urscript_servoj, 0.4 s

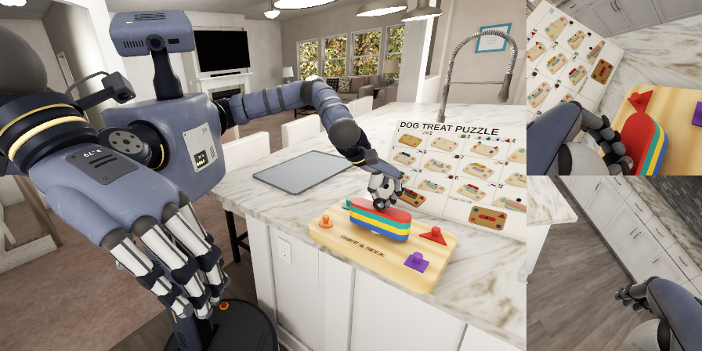R joints 45 125 -29 122 113 -57 14, 368 -442 1232, 0 0 -100, 100 0 0, 96, tips 15 -12 123, 21 106 124, 4 106 125, -13 107 122, -28 104 102. L joints 101 18 -107 91 63 -83 103, 607 57 1049, 0 1 -100, -91 -42 0, 7, tips 24 -39 121, 22 -57 122, 6 -66 124, -10 -40 58, -21 -40 53. Torso joints 759. Base. Camera 541 -584 1409, -35 85 -40, 94 34 -9
servoj([0.7811, 2.1756, -0.5108, 2.1374, 1.9682, -1.0008, 0.2478]) # right
rq_move(0) # right
set_thumb([0.015, -0.012, 0.123]) # right
set_index([0.021, 0.106, 0.124]) # right
set_middle([0.004, 0.106, 0.125]) # right
set_ring([-0.013, 0.107, 0.122]) # right
set_little([-0.028, 0.104, 0.102]) # right
servoj([1.7604, 0.3070, -1.8663, 1.5896, 1.1010, -1.4443, 1.7905]) # left
rq_move(236) # left
set_thumb([0.024, -0.039, 0.121]) # left
set_index([0.022, -0.057, 0.122]) # left
set_middle([0.006, -0.066, 0.124]) # left
set_ring([-0.010, -0.040, 0.058]) # left
set_little([-0.021, -0.040, 0.053]) # left
set_torso([0.759])
set_base([0.000, 0.000, 0.0000])

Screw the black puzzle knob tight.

servoj([0.7828, 2.1798, -0.5081, 2.1439, 1.9683, -1.0007, 0.2526]) # right
servoj([1.7628, 0.3580, -1.8628, 1.6347, 1.0777, -1.3824, 1.7024]) # left
rq_move(255) # left
set_thumb([0.017, -0.050, 0.118]) # left
set_index([0.022, -0.055, 0.122]) # left
set_middle([0.006, -0.056, 0.122]) # left
set_ring([-0.010, -0.041, 0.057]) # left
set_little([-0.021, -0.041, 0.051]) # left
set_base([0.000, 0.000, 0.0003])
